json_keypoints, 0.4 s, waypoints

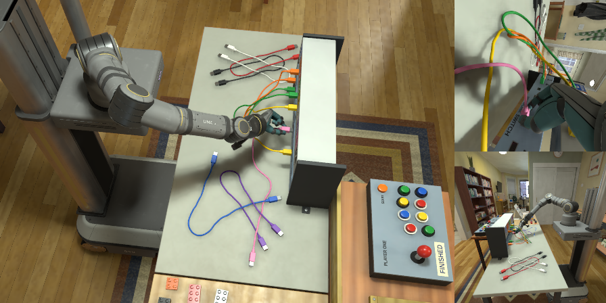R 573 -16 88, 79 0 -62, 0 100 0, 3, tips 14 29 104, 14 51 105, 6 38 53. Base. Camera 491 -824 1262, -6 51 -86, 99 12 0
{"arm": {"points": [479.0, -16.5, 162.7, 573.3, -27.9, 88.4, 573.3, -4.7, 88.4], "thumb": [14.0, 28.6, 103.7], "index": [14.0, 51.3, 104.7], "middle": [5.6, 37.7, 52.6]}, "base": [0.0, 0.0, 0.000]}

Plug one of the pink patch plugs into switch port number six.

{"arm": {"points": [488.2, -28.0, 163.5, 583.2, -29.4, 89.4, 581.4, -9.5, 89.5], "thumb": [16.9, 58.9, 88.5], "index": [19.4, 21.1, 88.6], "middle": [5.6, 37.7, 53.6]}, "base": [0.1, 0.0, 0.000]}
